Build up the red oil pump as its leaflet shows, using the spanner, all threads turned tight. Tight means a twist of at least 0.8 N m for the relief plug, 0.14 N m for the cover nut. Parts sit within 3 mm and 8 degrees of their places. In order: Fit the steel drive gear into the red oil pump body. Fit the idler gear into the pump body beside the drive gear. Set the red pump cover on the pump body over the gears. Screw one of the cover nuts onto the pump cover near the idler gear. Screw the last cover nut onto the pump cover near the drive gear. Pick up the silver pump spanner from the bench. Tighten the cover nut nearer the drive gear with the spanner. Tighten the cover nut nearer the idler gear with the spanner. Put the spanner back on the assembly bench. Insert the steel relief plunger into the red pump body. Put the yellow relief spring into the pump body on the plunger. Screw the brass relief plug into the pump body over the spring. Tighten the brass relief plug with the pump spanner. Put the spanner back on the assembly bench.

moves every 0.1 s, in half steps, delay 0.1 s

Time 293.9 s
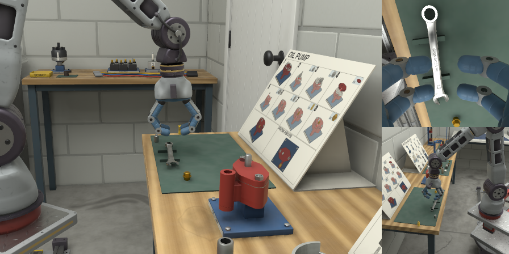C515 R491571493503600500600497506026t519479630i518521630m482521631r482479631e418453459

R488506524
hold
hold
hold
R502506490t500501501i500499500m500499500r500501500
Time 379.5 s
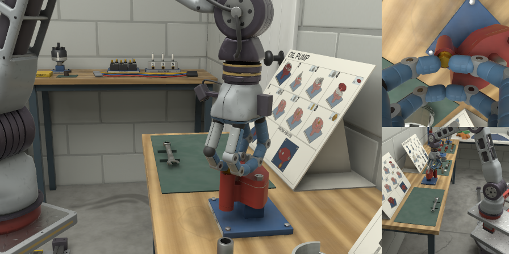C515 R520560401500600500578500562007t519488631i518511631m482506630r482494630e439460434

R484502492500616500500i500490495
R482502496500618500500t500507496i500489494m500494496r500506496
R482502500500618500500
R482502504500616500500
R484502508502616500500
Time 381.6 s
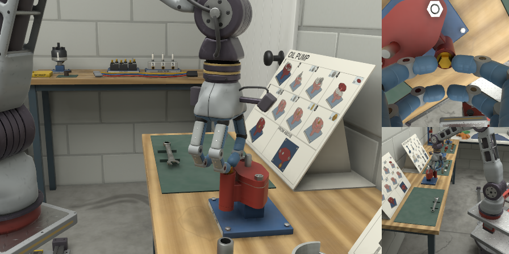C515 R513560406500600500452500412018t519483631i518517631m482512629r482488630e433458437

Rt500501500i500499500
hold
Rr500499500
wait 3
R498498502t500499499i500502499m500502500r500498500
R498486504500496498500t500496499i500504499m500505500r500495500
R496474514500488496500t500496500i500504500
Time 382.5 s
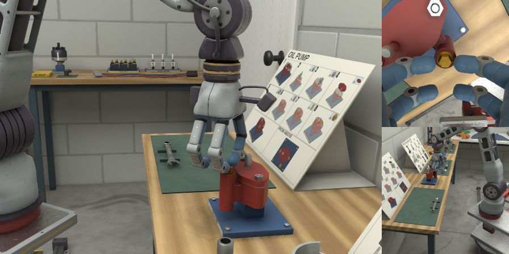C515 R513559407500600500453500412020t519482630i518518630m482518630r482482630e432457437

R488474540498476492500
R478484566494464486500
R472496582490454478500
R470506586488446472500
R472510584486442472500
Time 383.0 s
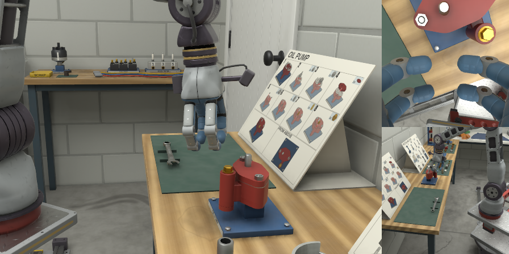C515 R509556421514599496482499402026t519479631i518521631m482521630r482479630e420453444

R474512578486442472500
R474514576486442476500
R474514576484440480500
R476516576484438488500
R476516574484438494500
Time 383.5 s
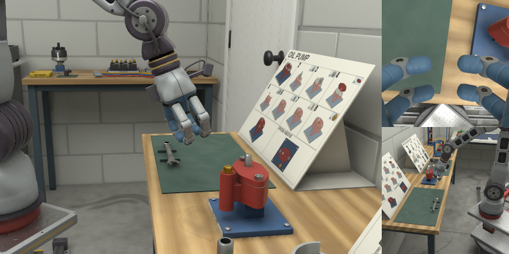C515 R503559443538593497535482408026t519479631i518521631m482521630r482479630e400451450

R478516574484436498500
R478516574484436502500
R478518576484438506500
R478518576484438512500
R480518576484440520500
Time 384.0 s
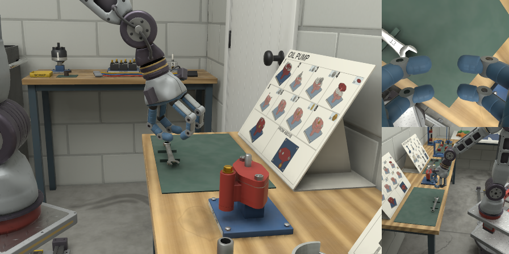C515 R496564465534594505583472453026t519479631i518521631m482521630r482479630e398451450

R480518578486442524500
R480520582486442528500
R478520584486444530500
R478522586488452528500
R478520580490462522500
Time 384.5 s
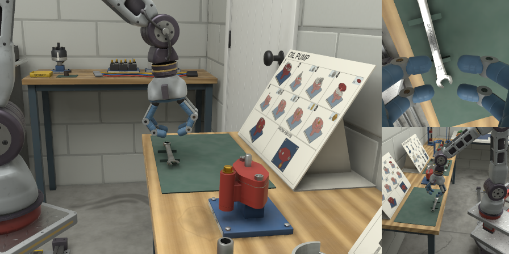C515 R491569485510599503600490500026t519479631i518521631m482521630r482479630e410452454

R484516564494476514500
R488510544
R494506522
R498502506502500502500
hold
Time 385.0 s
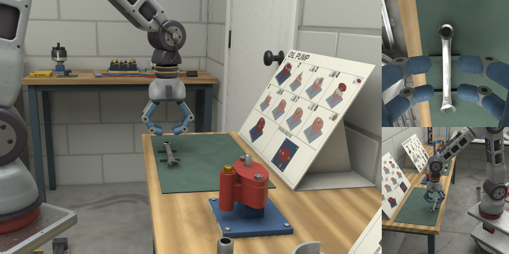C515 R487572498501600500599499515026t519479631i518521631m482521630r482479630e419454461

R500500500500500500500
hold
hold
R502504488t500502500i500498500m500498500r500502500
R506512478t500504499i500497499m500498499r500502499
